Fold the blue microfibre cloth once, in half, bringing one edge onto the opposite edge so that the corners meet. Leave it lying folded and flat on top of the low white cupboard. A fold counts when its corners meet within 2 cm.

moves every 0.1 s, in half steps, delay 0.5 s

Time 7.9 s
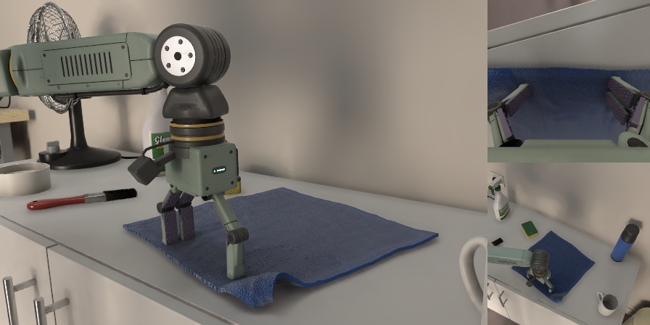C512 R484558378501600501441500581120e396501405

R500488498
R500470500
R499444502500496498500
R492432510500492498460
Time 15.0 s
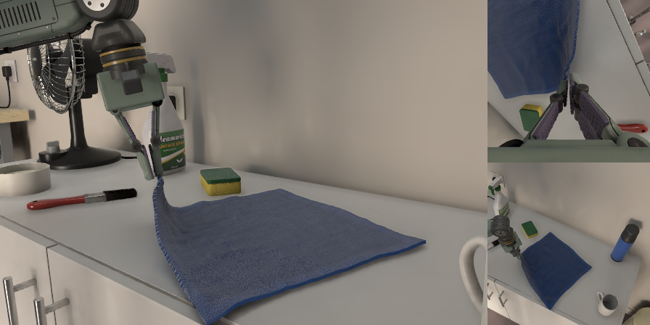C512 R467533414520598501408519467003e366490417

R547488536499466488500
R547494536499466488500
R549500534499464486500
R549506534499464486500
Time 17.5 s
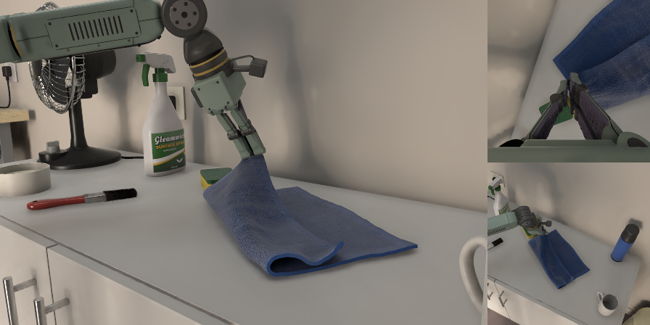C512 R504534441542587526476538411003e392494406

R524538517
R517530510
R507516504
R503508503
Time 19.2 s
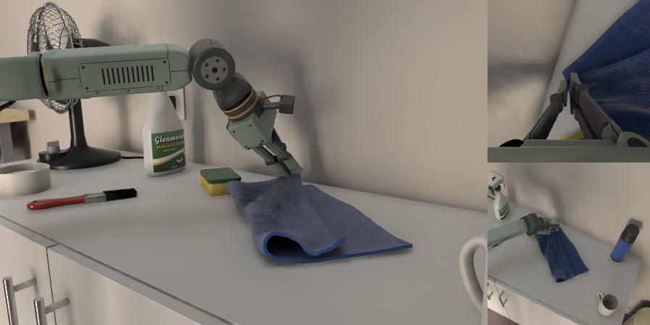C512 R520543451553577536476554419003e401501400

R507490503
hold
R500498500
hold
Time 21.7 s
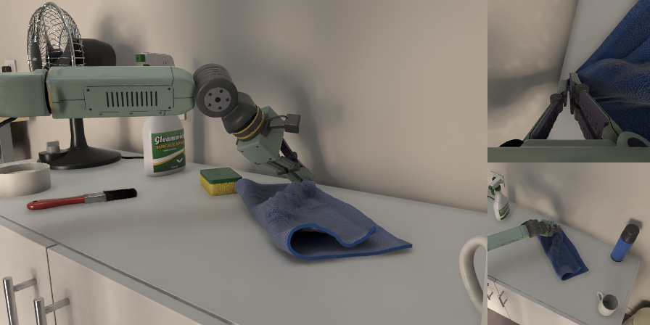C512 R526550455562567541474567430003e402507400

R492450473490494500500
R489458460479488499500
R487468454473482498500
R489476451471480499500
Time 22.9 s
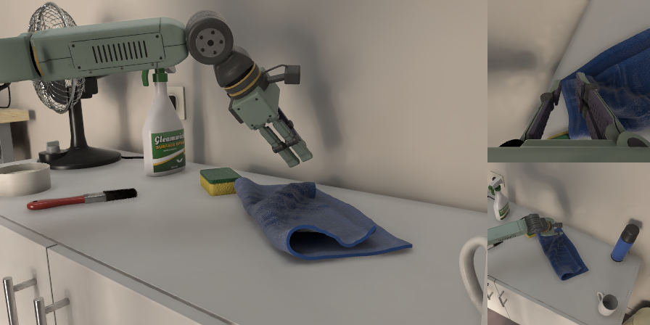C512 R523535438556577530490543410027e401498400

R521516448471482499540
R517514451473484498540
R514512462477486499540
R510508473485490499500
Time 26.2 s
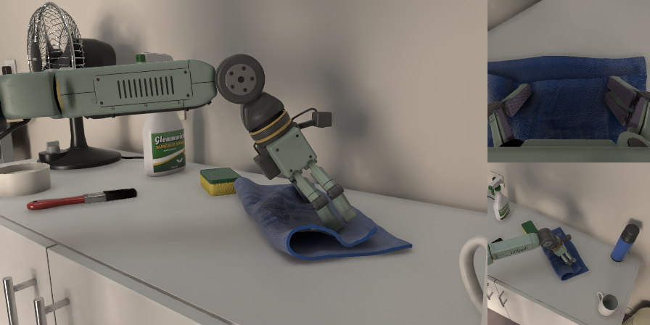C512 R531556414553584507520495402120e410508393

R490502494
R479502488
R465502483500504500500
R456502479
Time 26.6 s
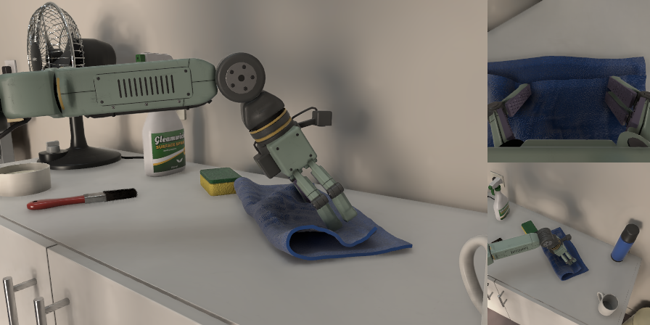C512 R531555414553585507520495402120e410508393

R451502476500506502500
R449502473500506502500
R449502475500506500500
R449502475500504500500
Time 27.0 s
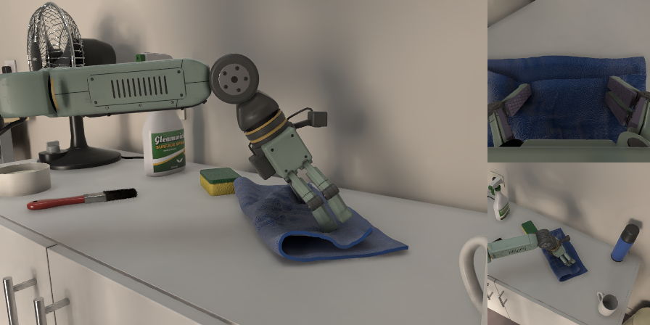C512 R527555412553585506519495402120e405508398

R449502475500506502500
R453502476499506502500
R461502480
R472502486500504500500
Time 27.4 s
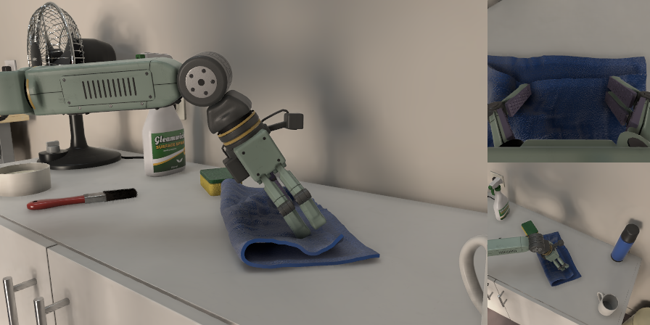C512 R517555407553584505516496401120e394508406

R484502491
hold
hold
hold
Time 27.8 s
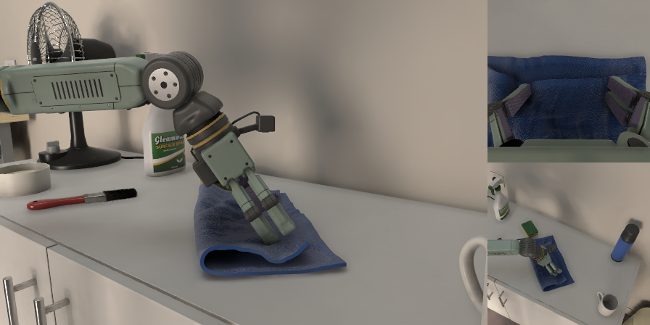C512 R507555402553585503513495401120e385507412

R502486501
R502466501500498502500
R505442497499496502500
R504432489497492507460
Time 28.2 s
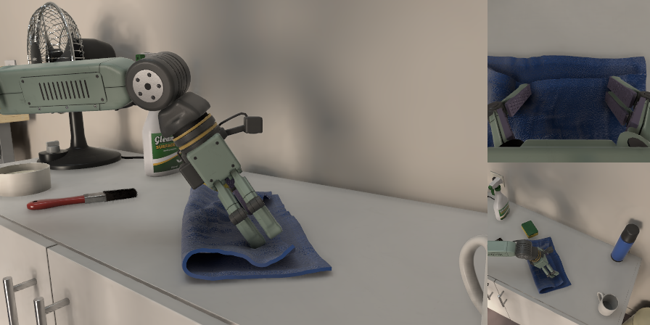C512 R505555401553585502512495401120e383507413

R505448478496482511460
R505474470495474515460
R508494463494470518460
R506496464492470518460
R506496462492470520460
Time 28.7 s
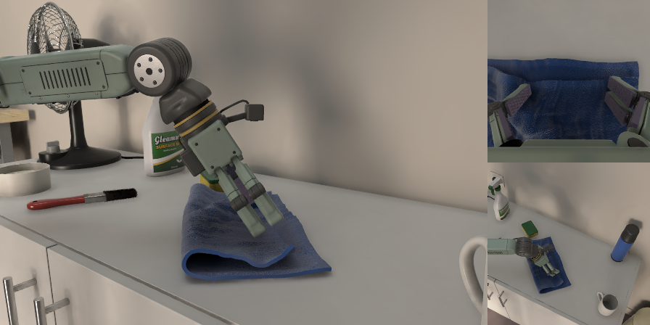C512 R505547400552585503513495401120e385502411

R506496464494470520460
R506496464494470518460
R506496464492470518467
R504496464492470518500
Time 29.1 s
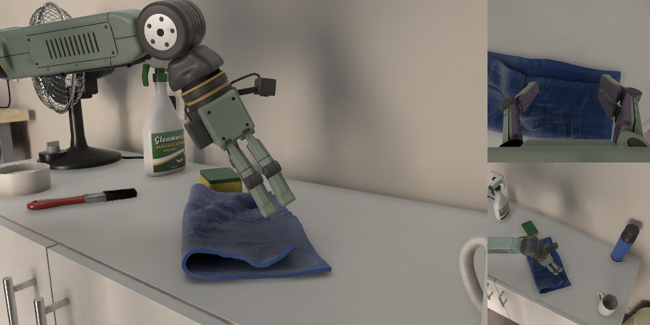C512 R506542394542591508531494405092e393496405

R506496462492472520500
R506496464494472520500
R506496464494470518500
R506496464494470518500
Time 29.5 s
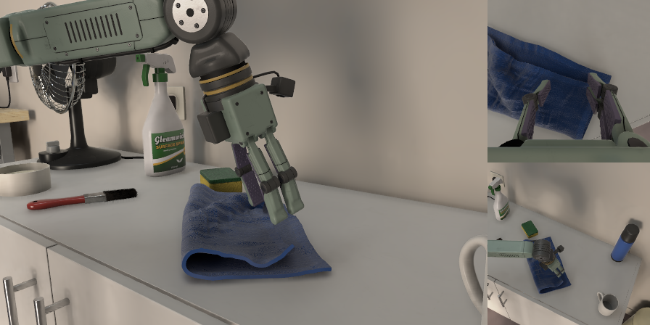C512 R507541387527596510552495415055e404492396

R504494466494472518500
R503496470495478513500
R502498481496484509500
R502500491
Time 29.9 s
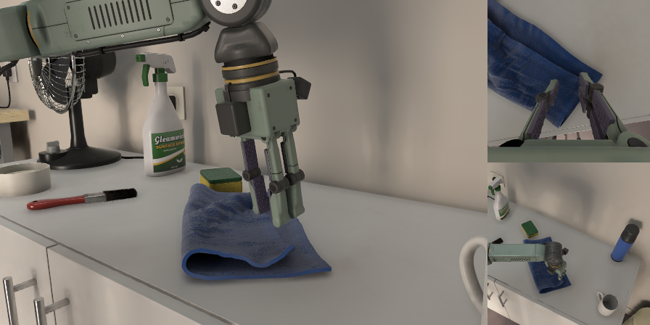C512 R508541379511599509569499427036e414491385

R503500493500496502500
R501500498500498502500
hold
hold
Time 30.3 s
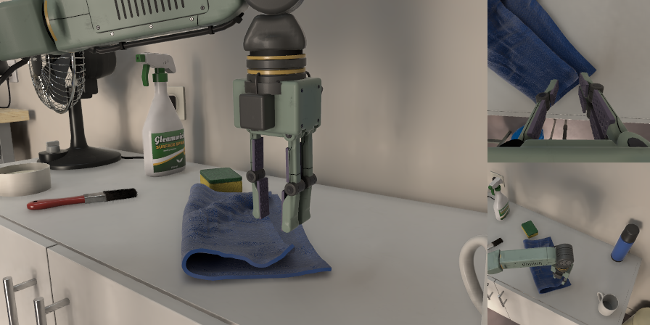C512 R509540373499600506580504441036e421491375

hold
R500508502
R502518501
R507532503
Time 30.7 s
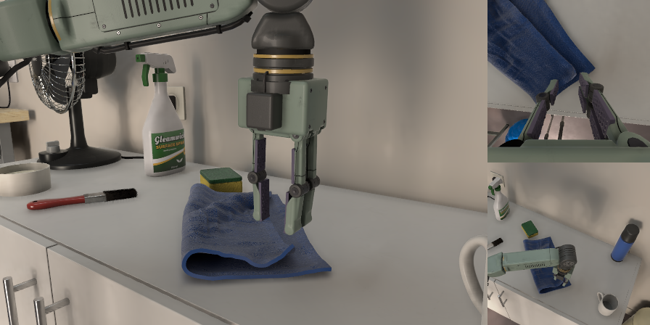C512 R509540372497600505582506443036e422492372

R509540502501502498500
R509544502
R507538503
R506530501
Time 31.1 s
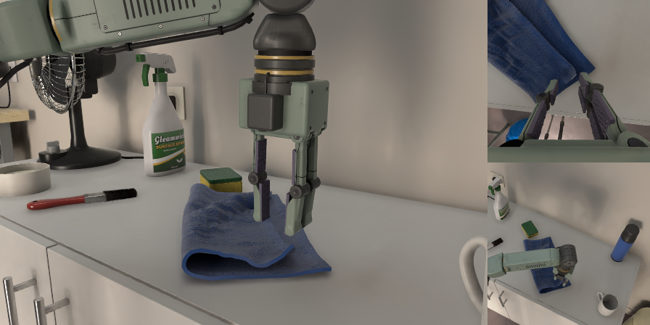C512 R510541372497600505582506443036e422492372

R504522501
R499512502
R493502506500500500464
R490498509
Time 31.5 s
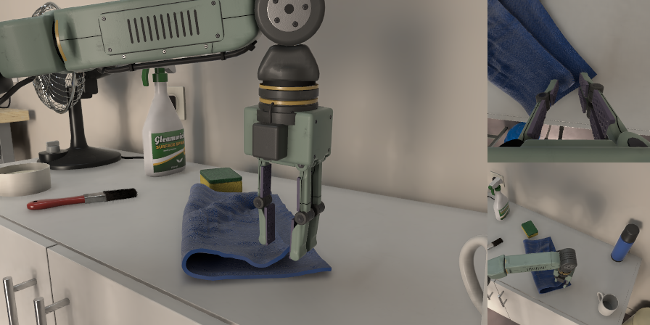C512 R511549372498600506582505442036e423496373

R487500507
R487500507
R489500507
hold
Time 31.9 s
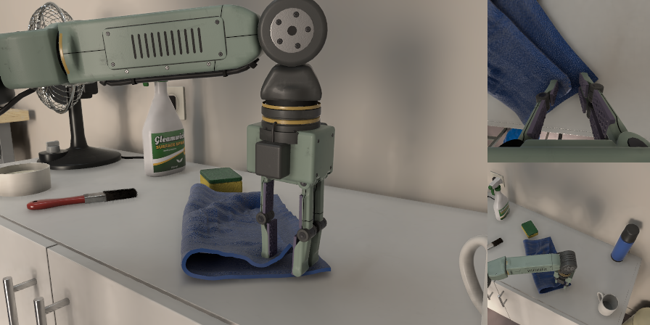C512 R511552373498600506582505442036e422498374

R499500502
hold
hold
hold
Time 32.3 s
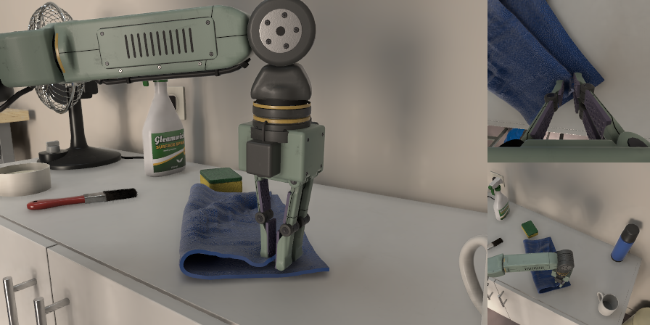C512 R509552374498600506582505442007e420497377

R500486500
R500468500
R500446500500500498500
R500436502499502496500
R502430508498502492500
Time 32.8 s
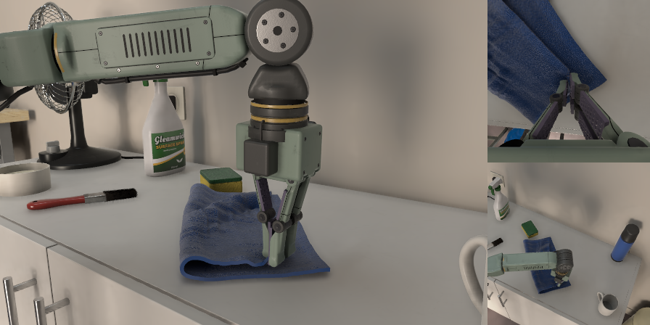C512 R509552375498600506582505442003e420497378

R504434509497504488500
R508448508497506486500
R513464505495506487500
R511480502496504491500
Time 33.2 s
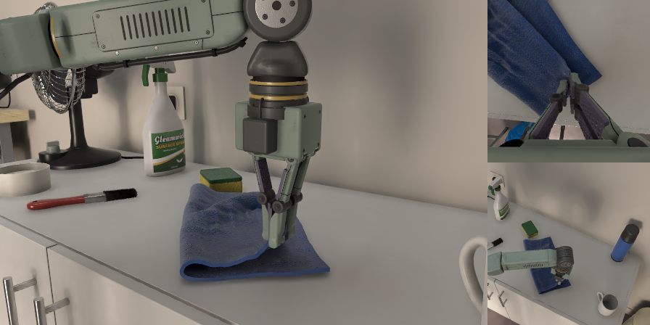C512 R509543375499600506581504442003e420493377

R506492501499502494500
hold
hold
hold
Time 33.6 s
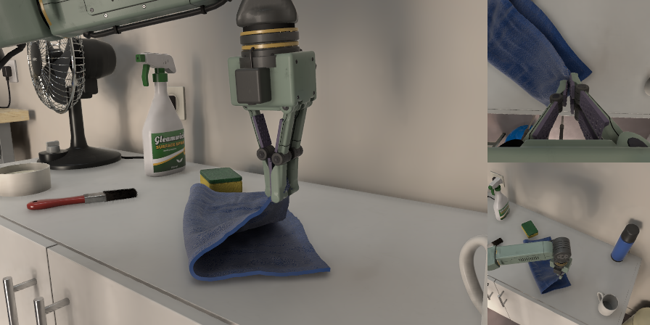C512 R510532376508600503579496439003e417488379

R509514496
R518530490
R525544484
R525550484
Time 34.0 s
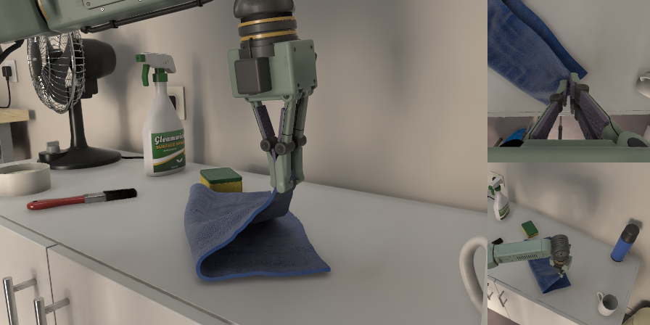C512 R511530376510599503579493439003e416487380

R523556484
R517554486
R512548489
R506538492
R503526495
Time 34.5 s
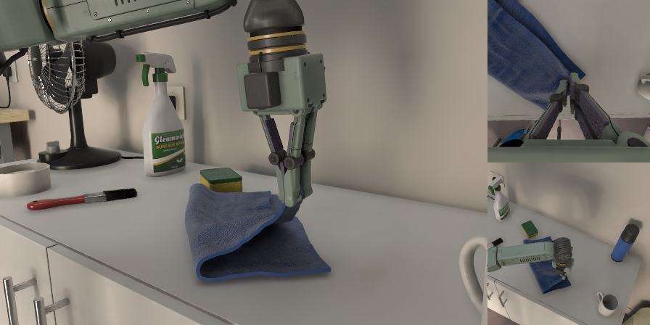C512 R515537374510599502579493439003e420492376

R501514498
hold
hold
hold
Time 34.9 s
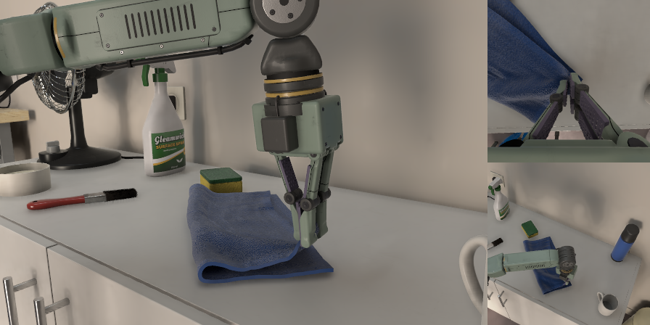C512 R518547372510599503579494439003e422496374

R500496500500500500533
R500494500
R500488500
R500482500
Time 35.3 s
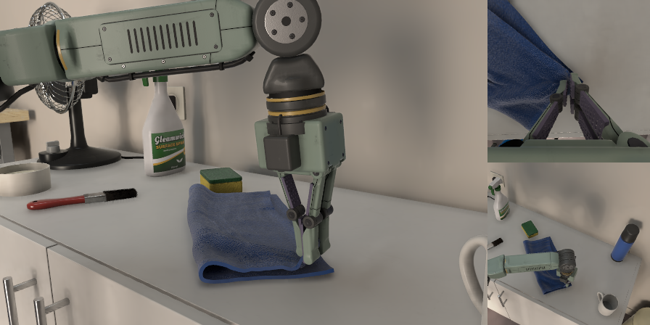C512 R518550371510599503579493439003e422497375

R498466500
R497452503500502500500
R494438520501510498500
R489438542505520497500
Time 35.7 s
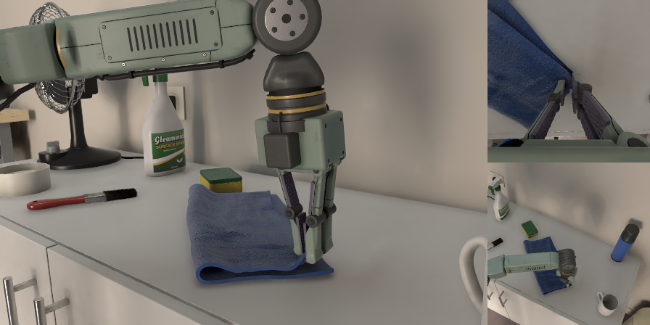C512 R518549371510599503579493439018e422497374

R484442563509528496500
R481452570509534496500
R481460570509534496500
R482460572511534493500
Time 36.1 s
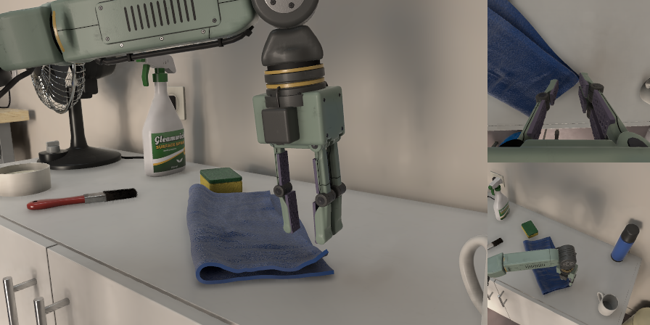C512 R518540372511599503577493437036e421493374

R481460570511534493500
R481462568511532493500
R486470555507526496500
R491478539505518497500
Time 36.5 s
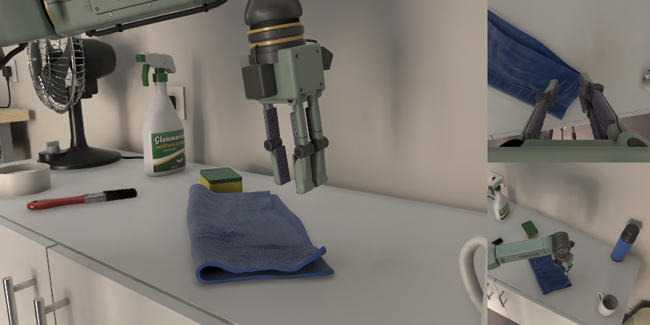C512 R514529386515599506561495421036e416487380

R497488521504510499500
R496496511502504500500
hold
R500500500
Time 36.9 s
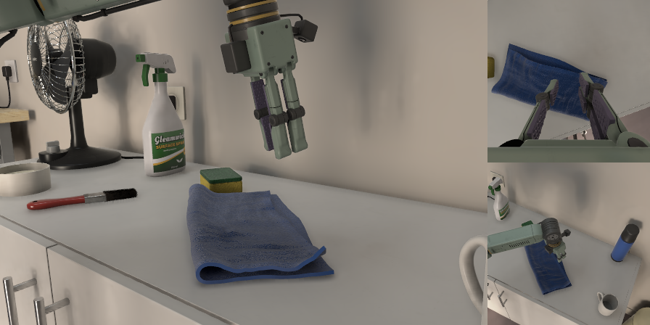C512 R511522399521597509542499409036e410484387

hold
hold
R502508489500502502464
R503516479499502504500
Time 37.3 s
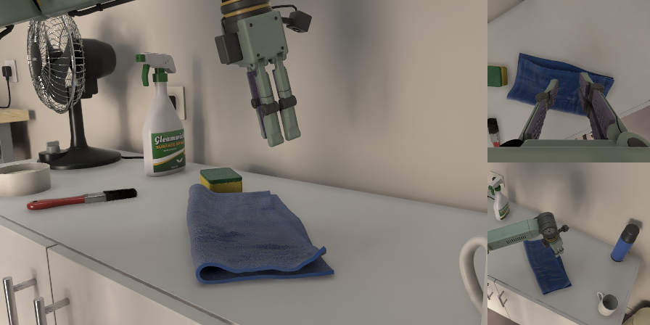C512 R510520402522597509538500407036e409483388

R505526460497504507500
R505532452496506509500
R506540437496508511500
R508546428496510511500
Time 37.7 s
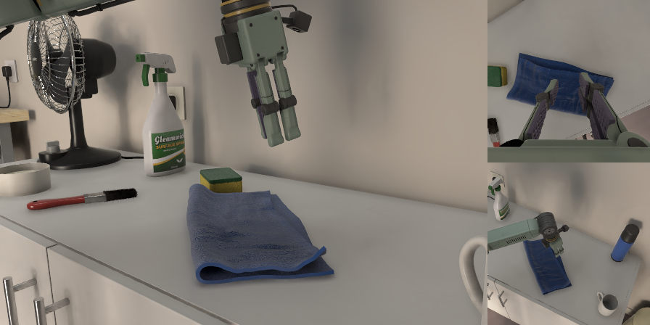C512 R510520401522597509538500407036e409483387

R509548424494510512500
R511552424495510513500
R515558433496508511500
R520562446497504507500
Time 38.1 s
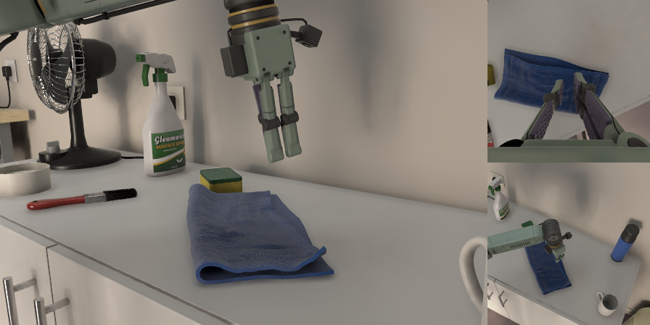C512 R511527392516598506534500406009e413486384

R524562464499502502500
R525554476
R519540485
R514528489
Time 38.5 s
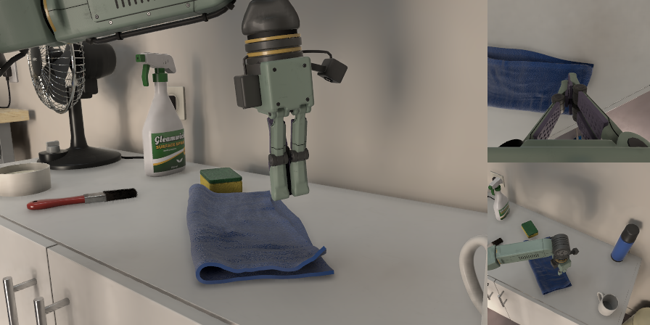C512 R513538377508600503527500404000e419491377

R507516496
R504510499
R502508500
R500506500
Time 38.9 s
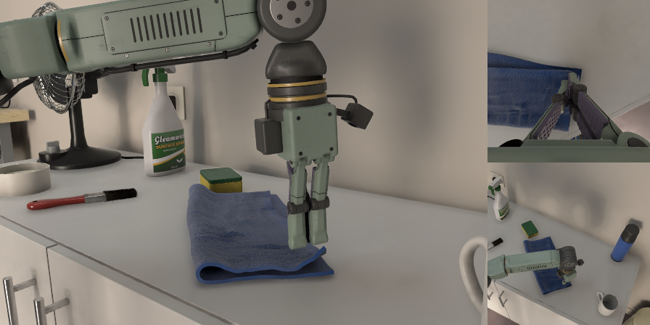C512 R518549371507600502527500404000e424497371

R500504500
hold
hold
hold
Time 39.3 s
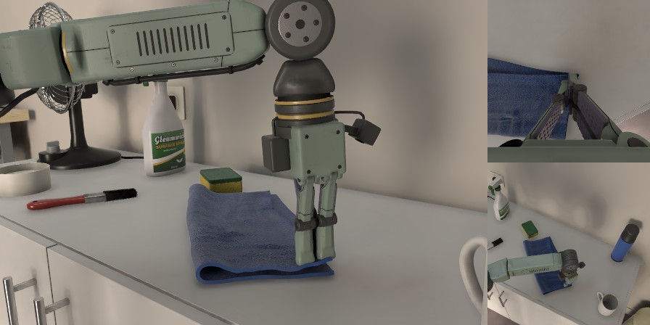C512 R519551370507600502527500404000e425498369

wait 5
R500486500
R499468502501500498500
R494446512501500496500
R488436527503502493536
R480440554504502491500
R472454576506502492500
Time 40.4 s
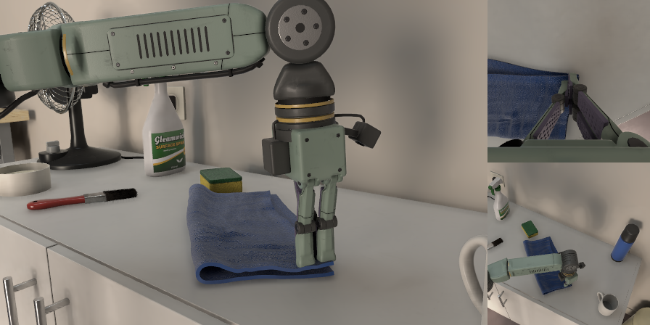C512 R519552370507600502527500404000e425498370

R469464589506502492500
R469464587506504492500
R469464587506504492500
R471466587506504492500
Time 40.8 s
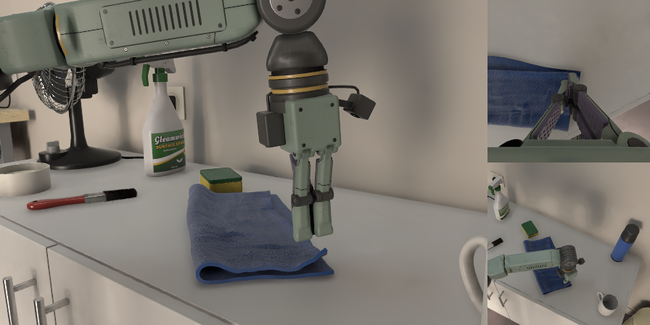C512 R518541374511599503526500403000e420492376

R471466589508504492500
R469464587508504492500
R470466583506502492500
R473468578506502492500
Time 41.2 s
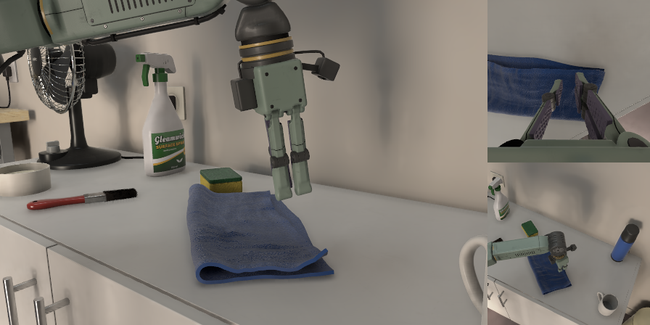C512 R511533391517598508524504403031e411488388

R481476558505502495500
R487484540503502497500
R494492518
R496498509502500500500
